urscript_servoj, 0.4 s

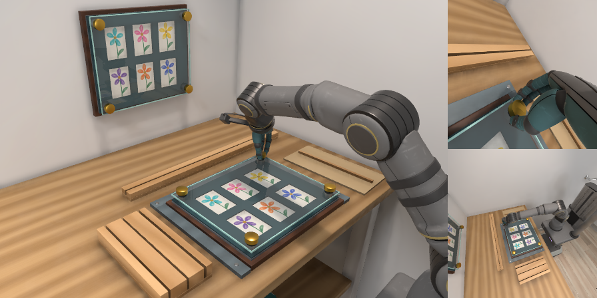R joints -22 35 -33 77 -18 58 73, 579 -99 49, 0 0 -100, 35 -94 0, 18, tips 8 24 104, 20 54 105, 6 55 105. Torso joints 420. Base. Camera 12 585 511, 64 -62 -45, -68 -73 2
servoj([-0.3837, 0.6059, -0.5840, 1.3359, -0.3059, 1.0140, 1.2713])
rq_move(200)
set_thumb([0.008, 0.024, 0.104])
set_index([0.020, 0.054, 0.105])
set_middle([0.006, 0.055, 0.105])
set_torso([0.420])
set_base([0.000, 0.000, 0.0000])

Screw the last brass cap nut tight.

servoj([-0.3787, 0.6984, -0.6109, 1.2056, -0.2663, 1.1773, 1.4158])
rq_move(246)
set_thumb([0.017, 0.050, 0.093])
set_index([0.018, 0.041, 0.101])
set_middle([0.005, 0.042, 0.099])
set_base([0.000, 0.000, -0.0001])
